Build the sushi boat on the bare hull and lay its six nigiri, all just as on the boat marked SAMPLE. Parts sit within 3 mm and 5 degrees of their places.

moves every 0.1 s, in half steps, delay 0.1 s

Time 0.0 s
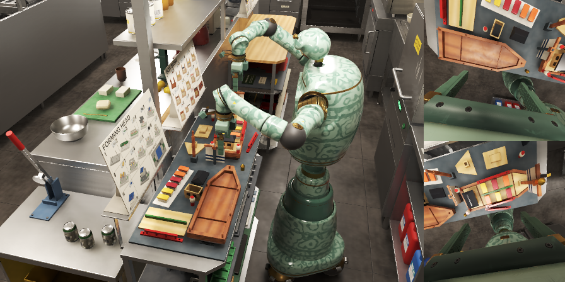C534 R526713677500600500526500597110e566662737 L507725568499600500525501597110e565688528

hold
R502500500
R502500498498502500500
R502498496494506499500e503500508 L502498500
R505498492488510499500e505496509
R505498486484514497500e507496511
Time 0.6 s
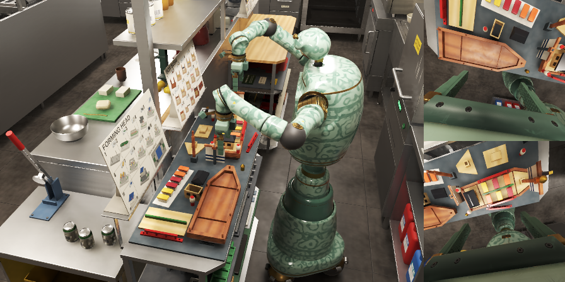C534 R526713676500600495530505595110e567662738 L507724568499600500525501597110e565688528

R508496483480518494500e507498515
R508494479476524494500e510498521
R510490475471530491500e512498525
R511484471465534489500e514498527
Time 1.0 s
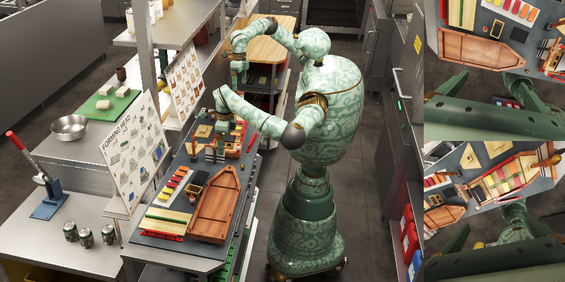C534 R527712672502598481544516588110e568661741 L507725568499600500525500597110e565688528

R509476467461540486500e517498532
R507468463458546480500e519498532
R504458460450552475500e521500536
R497448462447560469500e522504540
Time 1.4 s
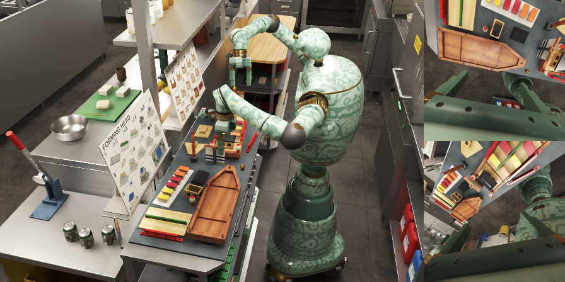C534 R529707665503588452571532563110e571661747 L507724568499600500525500597110e565688528

R491436467443564461500e526502541
R480424476440568454500e528502541
R469416487434572448500e530504543
R457412504431576442500e532506545
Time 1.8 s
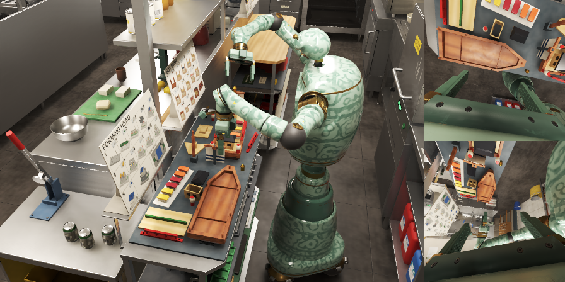C534 R526692658493560420598520507110e577661755 L507724568499600500525500597110e565688528

R442410525426578433500e534508545
R431414548422580427500
R423424573419580422500
R419442597415580422500
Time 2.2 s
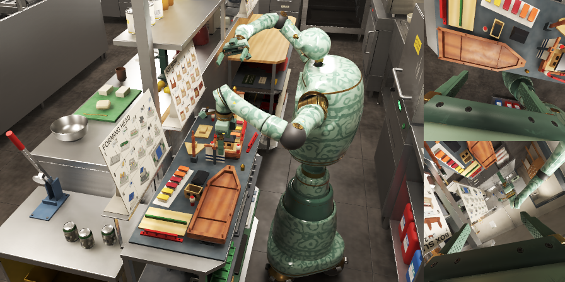C534 R511672668457518412574450454110e586662766 L507724568499600500525500597110e565688528

R421464621411580420500
R429492640411578420500
R442520653409580420500
R459548661411580422500
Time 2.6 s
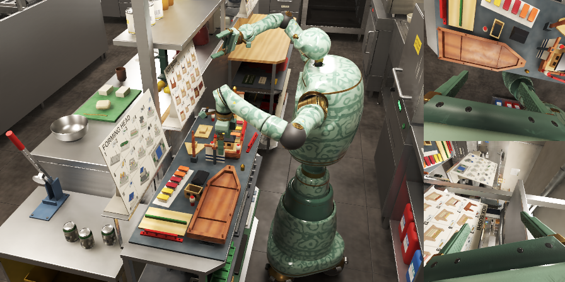C534 R495670697418506443503401485110e595665774 L507724568499600500525500597110e565688528

R482572661414580426500
R506590659418580430500
R528600653427580435500
R549602643437578440500e542522526
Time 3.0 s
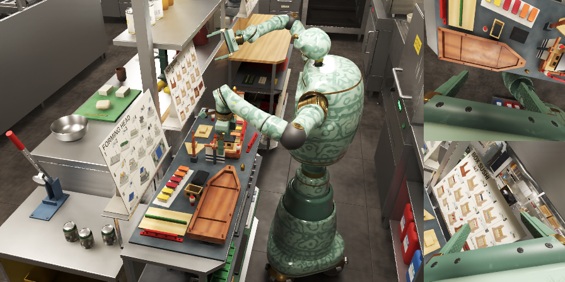C534 R496688731406532487466424555110e605670781 L507724568499600500525500597110e565688528

R566598632445574445500e540526524
R579594624453570448500e544524522
R587582606462562450500e544522520
R594574593468554453500
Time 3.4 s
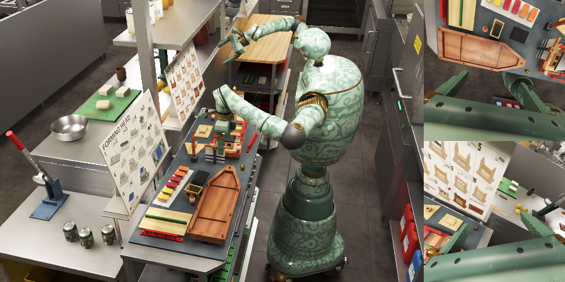C534 R509706754422561510479458588110e612674785 L507724568499600500525500597110e565688528

R593564579472544455500
R590554566476536458500
R586544552477528462500
R577536539479522466500
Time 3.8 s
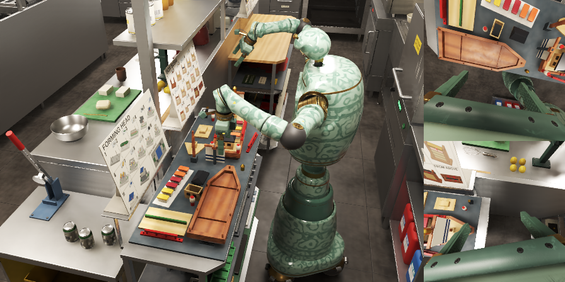C534 R531721771452587514500484599110e624681789 L507724568499600500525500597110e565688528

R568528530481516470500
R558522521484510476500
R547516516488506481500
R535512511489504485500
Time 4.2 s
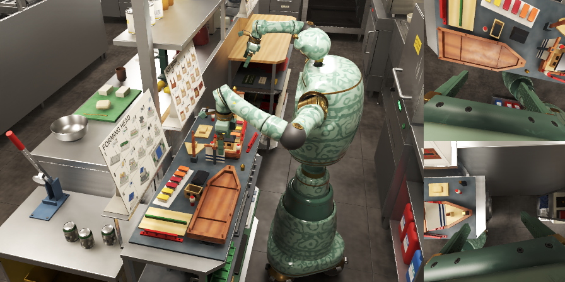C534 R544726776469595506507496600110e629686791 L507724568499600500525500597110e565688528

R526508506493504489500
R516504503497502494500
hold
R502500500
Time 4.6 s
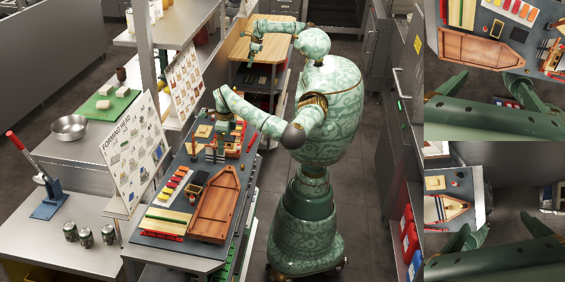C534 R547727777474596503508500600110e631687791 L507724568499600500525500597110e565688528

hold
hold
L496510522502500504468
R502498500498500500500 L492520547501500508500e483506507
L487532573501500508500e469504515
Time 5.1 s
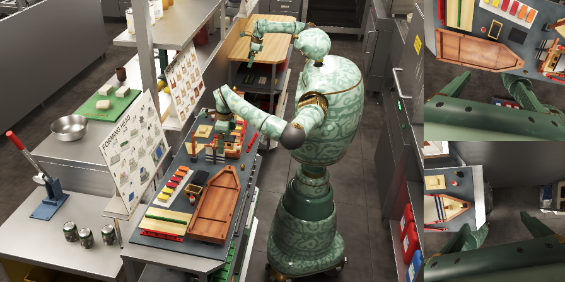C534 R548727777474597502508500600110e631687791 L506727573496600500525501597078e563688529

R500500502500500500500 L486540593503498508500e459486526
L482546609505498510500
L481548617505500510500
L483552621505500510500
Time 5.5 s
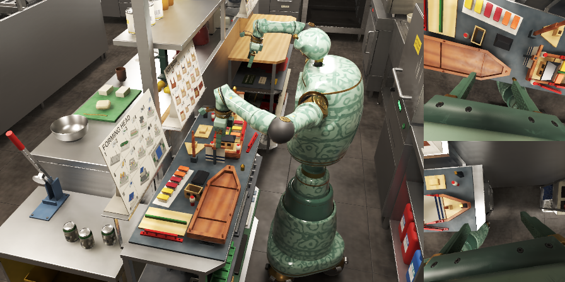C534 R548727777474597502508500600110e631687791 L502737596490600502524501597078e552684538

L481550619505500510500
L481552623505500512500
L481550621505500512500
L483550621505500510500
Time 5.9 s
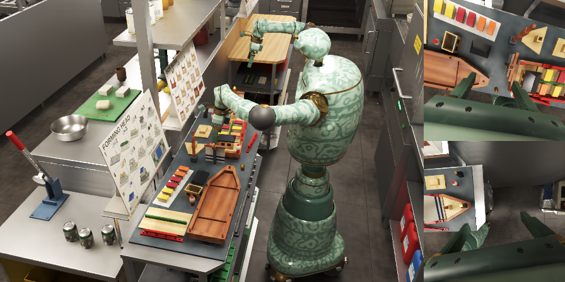C534 R547727777474597502508500600110e631687791 L498746618484599503524501597078e540681549

L481550621505500510500
L481550621505500510500
L481552623505500512500
L481552621505500512500
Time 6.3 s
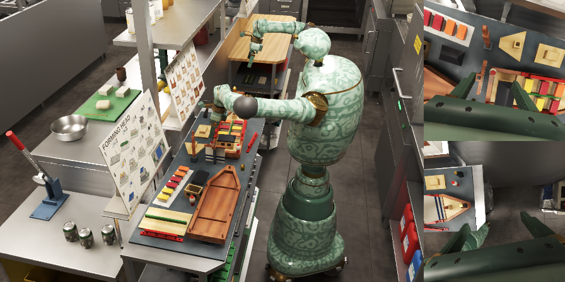C534 R547727777474597502508500600110e631687791 L494758644477597505524501597078e527683571

L481550621505500512500
L481550621505500512500e483532619
Re500508502 L481552623505500512500
L481550619505500512500
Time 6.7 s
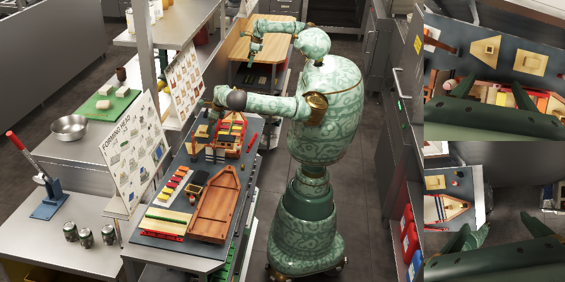C534 R547727777474597502508500600110e631687791 L490769670469595507524500597078e521689597

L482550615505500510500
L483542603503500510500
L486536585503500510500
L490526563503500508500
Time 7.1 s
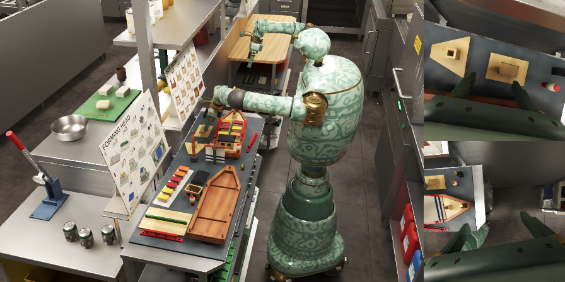C534 R547727777474597502508500600110e631688791 L486779693463593508523500597078e523701621

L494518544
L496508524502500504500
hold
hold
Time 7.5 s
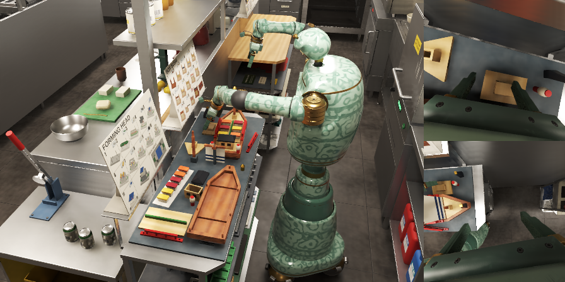C534 R547727777474597502508500600110e631688791 L485783701460591509523500597078e527707631

hold
hold
L511500509499498494500
L524500520495498486500
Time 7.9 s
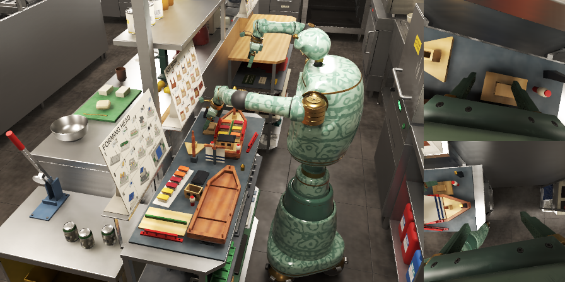C534 R547727777474597502508500600110e631688791 L485783702462592509523500597078e528708632

L532498527494500481500
L534498527494500477500
L528498525496500480500
L522498520497502486500
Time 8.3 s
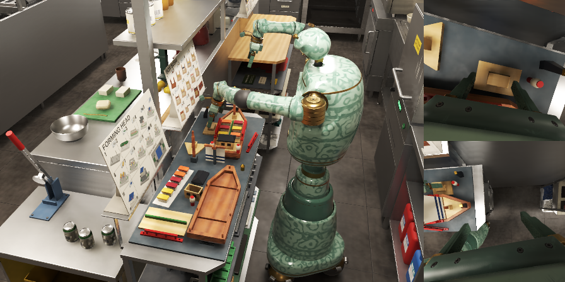C534 R547727777474597502508500600110e631688791 L492783707476597505522501597078e533711640

L513498511499502492500
hold
hold
L500498498
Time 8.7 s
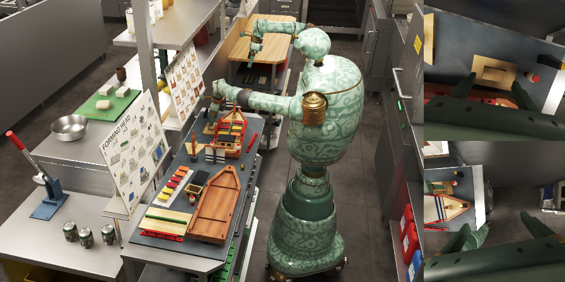C534 R547727777474597502508500600110e631688791 L494782709480598504523500597078e534712642

hold
L500506500
L498520500
L494530501
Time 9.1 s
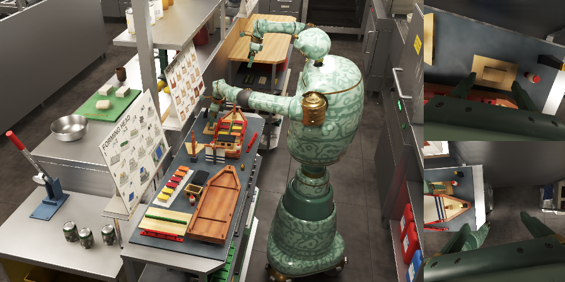C534 R547727777474597502508500600110e631688791 L493784709480598504523500597078e534712642

L492536501
L496532502502502500500
L496524500
L496514500
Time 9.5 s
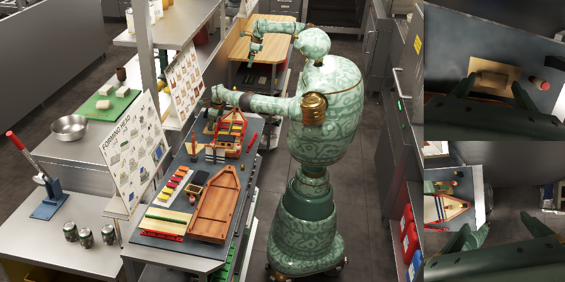C534 R547727777474597502508500600110e631688791 L492791709480598505524500597078e538719645

hold
hold
hold
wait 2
L502498500500500500460
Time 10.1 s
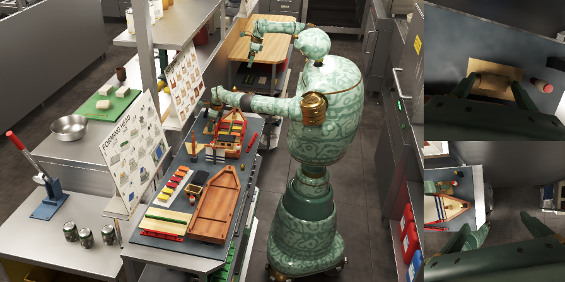C534 R547727777474597502508500600110e631688791 L492792709480598505524500597078e538719646

L502498500500500500460
L500500500500500500460
L500500500500500500490
L500500498500500500490
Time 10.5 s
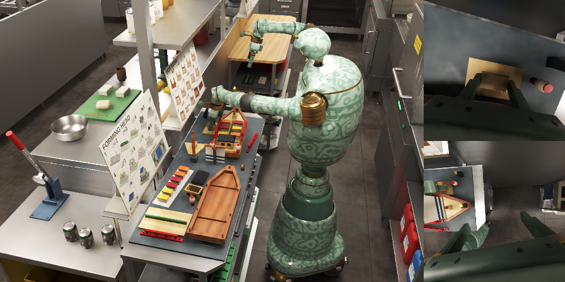C534 R547727777474597502508500600110e631688791 L492792709480598505524500597057e539719646

L500500498500500500490
L502496498
L504478498
L506456497
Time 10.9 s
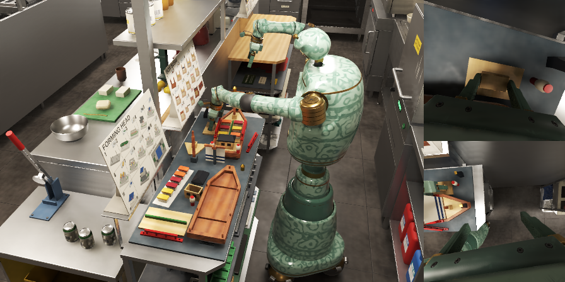C534 R547727777474597502508500600110e631688791 L492791709480598505524500597057e537718645

L512428497e472440473
L517406491
L522388476498506498500
L522384454498512498500
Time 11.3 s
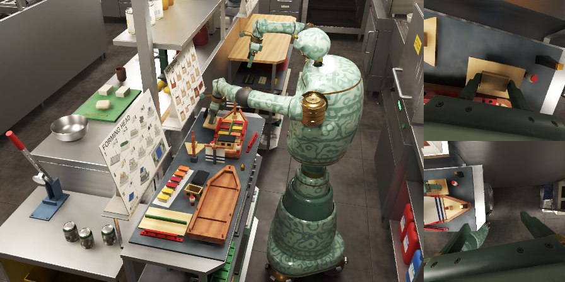C534 R547727777474597502508500600110e631688791 L494775708479598505524500597057e530703637

L511396423496514500500
L503416400494514497500
L494438385494516497500
L491450375494516499500e483454376
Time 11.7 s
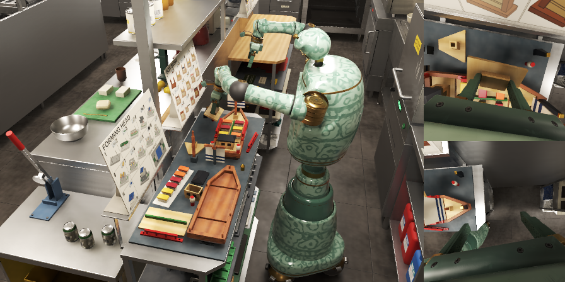C534 R548727777474597502508500600110e631688791 L496754690480598506535502594057e523689614

L492466371494516499500
L492474369494516499500
L492480365492516499500
L490484365492518501500
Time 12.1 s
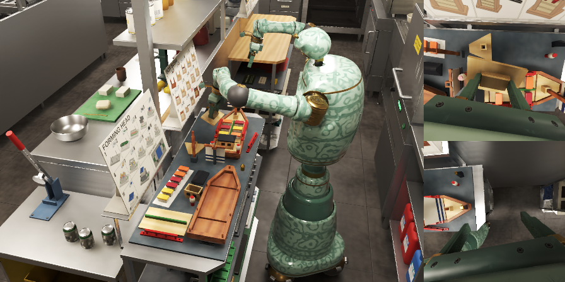C534 R548727777474597502508500600110e631688791 L495748666479598505545505589057e522684594

L490490365492518501500
L492492367492518501500
L492496367492518499500
L494500365492520499500
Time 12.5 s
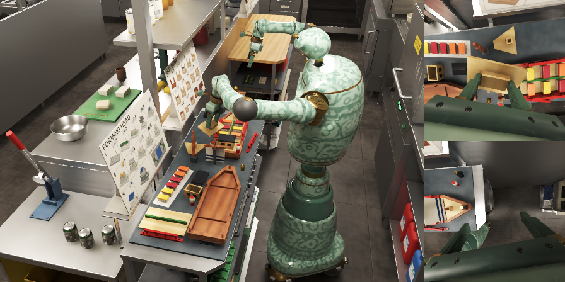C534 R547727777474597502508500600110e631688791 L493745634479598503558510581057e531686562

L496502365492522501500
L496504365492522501500
L498508365492522499500
L498510363492524497500
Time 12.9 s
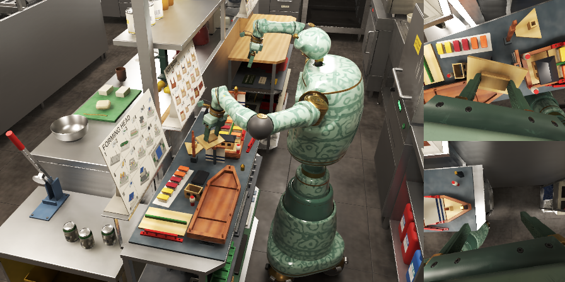C534 R547727777474597502508500600110e631688791 L492745605478598501570514570057e545693541

L502512364492528497500
L504514364494530497500
L508518366494532497500
L510520364496536496500
